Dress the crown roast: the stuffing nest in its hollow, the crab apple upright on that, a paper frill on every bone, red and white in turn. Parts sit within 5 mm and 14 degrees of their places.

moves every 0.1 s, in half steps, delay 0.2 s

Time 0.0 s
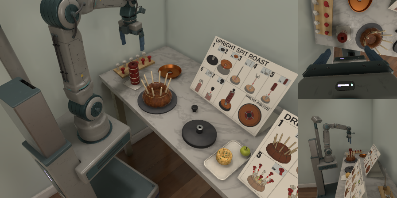C542 R472636500500600500579500439110e427561427

hold
B496500494
B486500479
B475501460
R500498496 B469501450
B471501454
B480501470
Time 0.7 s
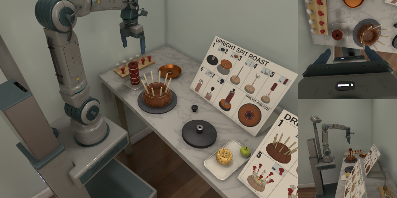C542 R475636487500600500573500432110e423561419

hold
R501502503
hold
hold
R498498499
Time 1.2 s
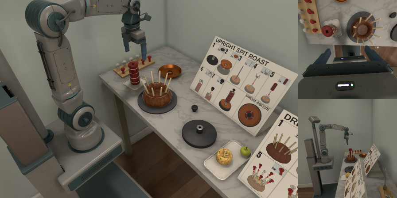C542 R476636480500600500569500428110e421561414

hold
hold
hold
R521500482500504500500
R545500460500506500493
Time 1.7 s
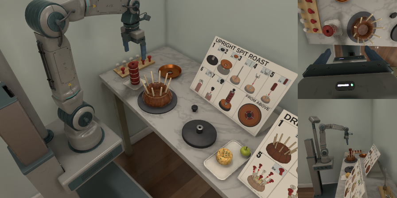C542 R476636480500600500569500428110e421561414

R566500442500510500500
R575500432500512500494
R579500427500516500500
R580500423500518500494
R580500423498518499500
